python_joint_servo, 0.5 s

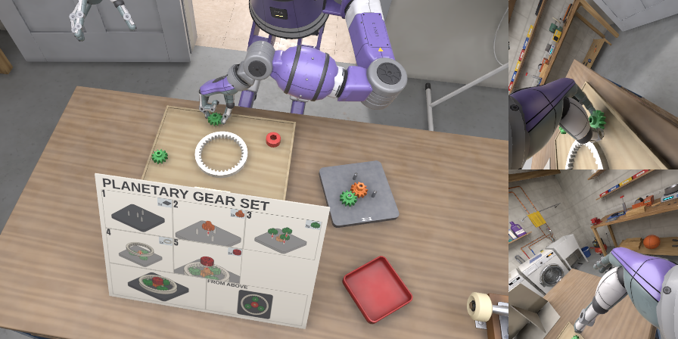R joints 57 82 17 144 -121 90 -53, 464 -306 275, 74 41 -53, 48 -88 0, 96, tips 15 -12 123, 21 106 124, 4 106 125, -13 107 122. L joints 110 29 -79 118 70 -59 -16, 455 -73 32, 37 -4 -93, 14 99 1, 19, tips 15 -21 124, 15 -67 125, 7 -44 72, -10 -40 63. Torso joints 311. Base. Camera 1100 215 905, -50 -14 -85, -27 96 0
right.servo_j([0.995, 1.431, 0.292, 2.510, -2.113, 1.571, -0.919])
right.gripper.move(0.096)
right.move_thumb(0.015, -0.012, 0.123)
right.move_index(0.021, 0.106, 0.124)
right.move_middle(0.004, 0.106, 0.125)
right.move_ring(-0.013, 0.107, 0.122)
left.servo_j([1.928, 0.509, -1.370, 2.056, 1.217, -1.036, -0.283])
left.gripper.move(0.019)
left.move_thumb(0.015, -0.021, 0.124)
left.move_index(0.015, -0.067, 0.125)
left.move_middle(0.007, -0.044, 0.072)
left.move_ring(-0.010, -0.040, 0.063)
torso.move(0.311)
base.move(0.000, 0.000, 0.000)

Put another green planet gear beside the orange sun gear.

right.servo_j([0.997, 1.433, 0.292, 2.510, -2.111, 1.571, -0.918])
left.servo_j([1.997, 0.685, -1.292, 2.134, 1.297, -1.095, -0.219])
left.gripper.move(0.004)
left.move_thumb(0.016, -0.036, 0.121)
left.move_index(0.017, -0.053, 0.121)
left.move_middle(0.007, -0.044, 0.067)
left.move_ring(-0.010, -0.041, 0.058)
